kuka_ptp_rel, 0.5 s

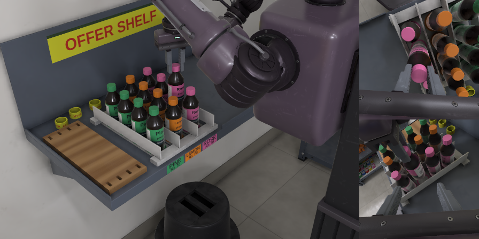R joints 113 71 -114 123 -38 21 -85, 460 -112 209, 19 72 -67, 87 -44 -23, 64. L joints 125 8 -120 93 -64 33 147, 481 10 189, 0 0 -100, 43 90 0, 26. Torso joints 770. Base. Camera -314 784 743, 59 -58 -56, -71 -70 -2

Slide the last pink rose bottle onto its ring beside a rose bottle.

R: PTP_REL {A1 16.86, A2 -29.59, A3 -2.05, A4 -10.42, A5 -31.04, A6 8.71, A7 24.96}
L: PTP_REL {A1 -4.66, A2 -0.54, A3 -1.22, A4 0.23, A5 2.04, A6 -4.85, A7 2.05}
L: GRIP(16.4)
